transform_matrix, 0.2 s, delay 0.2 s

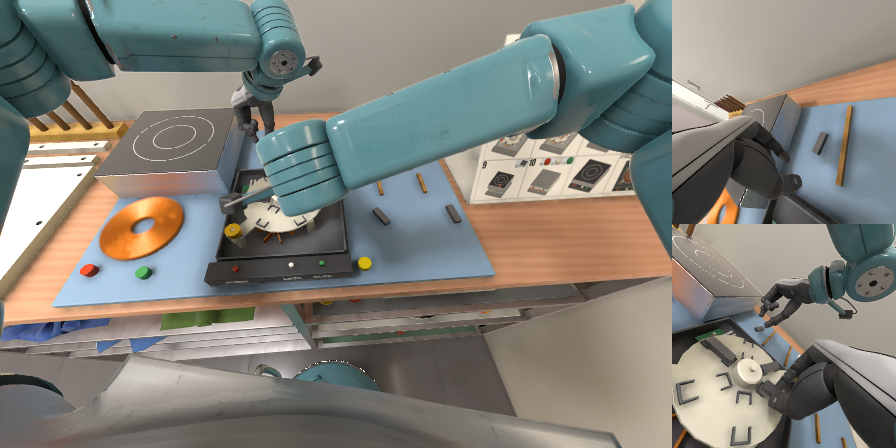R 453 100 84, 19 4 -98, 96 20 20, 2, tips 15 34 124, 16 58 126, 7 45 63. L 586 235 86, -6 2 -100, -42 -91 1, 12, tips 15 -28 125, 15 -66 125, 6 -43 74. Base. Camera 168 10 391, 57 7 -82, 13 -99 0
right matrix: -0.204 0.959 0.195 0.453 0.979 0.201 0.038 0.100 -0.003 0.198 -0.980 0.084; gripper: 0.002; thumb: 0.015 0.034 0.124; index: 0.016 0.058 0.126; middle: 0.007 0.045 0.063
left matrix: 0.907 -0.418 -0.061 0.586 -0.417 -0.909 0.022 0.235 -0.065 0.006 -0.998 0.086; gripper: 0.012; thumb: 0.015 -0.028 0.125; index: 0.015 -0.066 0.125; middle: 0.006 -0.043 0.074
base: 0.000 0.000 0.000

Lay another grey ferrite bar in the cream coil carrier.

right matrix: -0.203 0.960 0.196 0.454 0.979 0.199 0.040 0.100 0.000 0.200 -0.980 0.084; gripper: 0.000; thumb: 0.016 0.046 0.121; index: 0.018 0.045 0.122
left matrix: 0.990 -0.139 -0.019 0.630 -0.139 -0.990 0.000 0.244 -0.019 0.002 -1.000 0.066; middle: 0.006 -0.044 0.074
